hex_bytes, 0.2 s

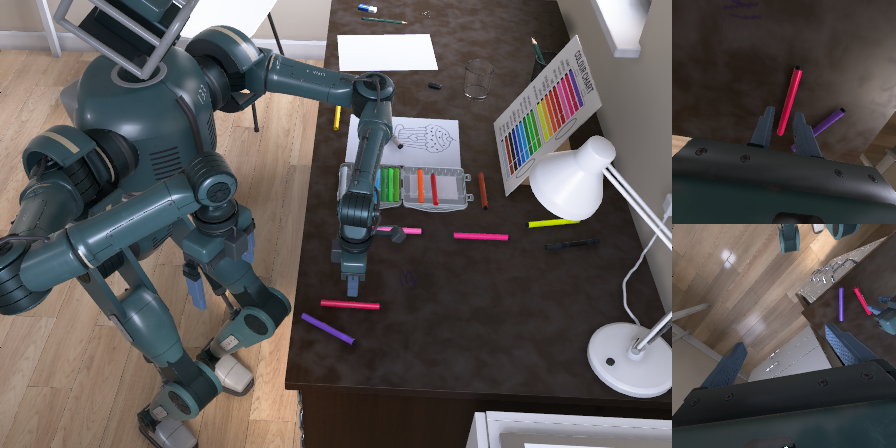R -174 873 774, -1 100 0, 55 1 83, 110. L 42 1125 981, -1 100 0, -7 0 -100, 27. Base. Camera 1937, 0 70 72, 100 -1 0

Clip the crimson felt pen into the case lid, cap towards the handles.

8008008008008008000007EC83282D8057FE822C15800800800
